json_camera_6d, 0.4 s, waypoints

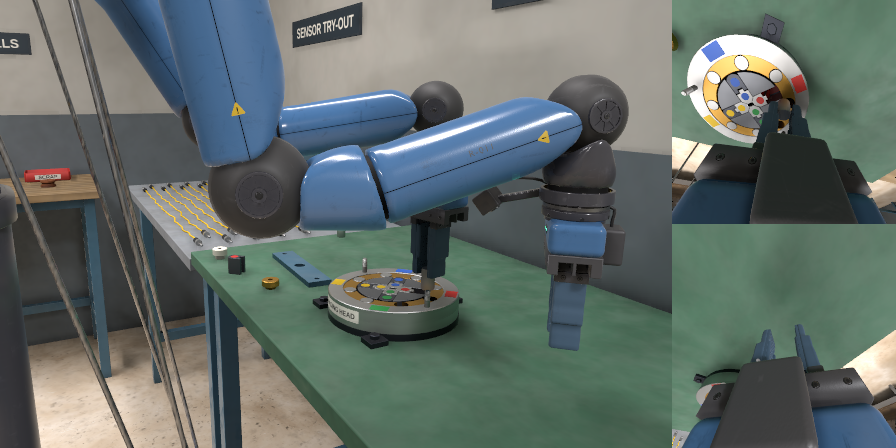R 241 111 588, 0 97 23, -31 21 -93, 31. L 135 61 804, 0 97 23, 60 18 -78, 19. Base. Camera 1188, 0 -97 -23
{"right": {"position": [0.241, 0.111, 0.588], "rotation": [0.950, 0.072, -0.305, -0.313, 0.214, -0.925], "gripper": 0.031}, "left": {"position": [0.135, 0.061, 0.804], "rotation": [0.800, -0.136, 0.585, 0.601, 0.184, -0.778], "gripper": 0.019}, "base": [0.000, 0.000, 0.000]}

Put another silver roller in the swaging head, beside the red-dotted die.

{"right": {"position": [0.240, 0.111, 0.588], "rotation": [0.953, 0.067, -0.295, -0.303, 0.214, -0.929], "gripper": 0.031}, "left": {"position": [0.138, 0.068, 0.796], "rotation": [0.799, -0.135, 0.586, 0.601, 0.179, -0.779], "gripper": 0.000}, "base": [0.000, 0.000, 0.000]}
